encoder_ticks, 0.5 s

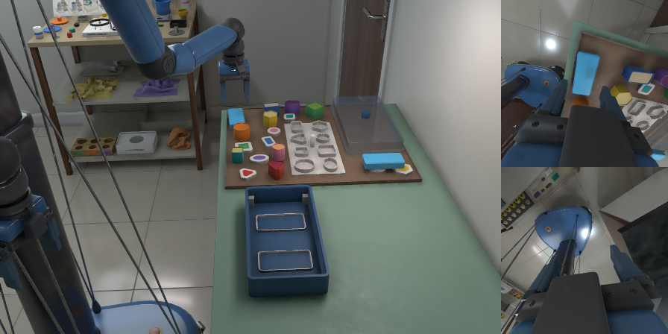R joints 4 -49 142 0 -93 -4, 150 -221 166, 0 0 -100, 0 -100 0, 94. L joints 75 14 80 0 -94 42, 197 644 96, 0 0 -100, 90 45 0, 63. Torso joints 812. Base. Camera 758 -672 793, -30 77 -56, 94 35 -3
2095,1492,3662,2048,989,2001,94,2898,2208,2959,2047,978,2523,63,812,0,0,2048

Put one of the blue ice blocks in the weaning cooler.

2096,1492,3663,2048,990,2000,94,2897,2227,2802,2048,1116,2523,63,812,0,0,2048
